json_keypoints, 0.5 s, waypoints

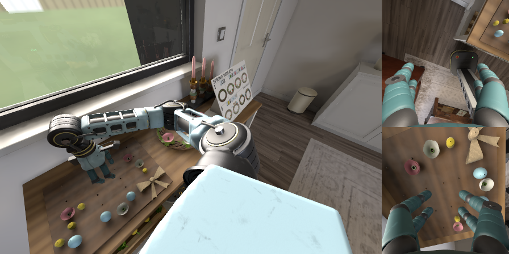R 470 -163 111, -1 -1 -100, -77 63 1, 49, tips 19 -33 131, 19 33 131, -19 33 131, -19 -33 131. L 346 307 282, 0 0 -100, 0 -100 0, 112, tips 19 66 131, 19 -66 131, -19 -66 131, -19 66 131. Base. Head -67 45. Camera 85 -74 582, 27 -65 -71, -92 -39 0
{"right": {"points": [472.0, -162.7, 230.6, 497.2, -185.4, 110.4, 443.6, -141.4, 110.9], "thumb": [18.9, -32.8, 130.7], "index": [18.6, 32.7, 130.6], "middle": [-18.6, 33.4, 131.3], "ring": [-18.6, -32.8, 131.3]}, "left": {"points": [345.8, 306.3, 402.4, 345.6, 240.7, 282.3, 345.6, 372.4, 282.5], "thumb": [18.6, 66.1, 131.0], "index": [18.6, -66.1, 131.0], "middle": [-18.6, -66.1, 131.0], "ring": [-18.6, 66.1, 131.0]}, "base": [0.0, 0.0, 0.000], "head": [-1.168, 0.790]}

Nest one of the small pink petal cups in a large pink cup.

{"right": {"points": [536.0, 0.7, 195.3, 567.4, -15.1, 75.4, 504.7, 15.3, 75.2], "thumb": [18.9, -32.2, 130.7], "middle": [-18.6, 33.3, 131.3], "ring": [-18.6, -32.5, 130.8]}, "left": {"points": [345.5, 307.1, 402.1, 345.5, 241.3, 282.1, 345.4, 373.0, 282.2]}, "base": [0.0, -0.1, 0.000]}
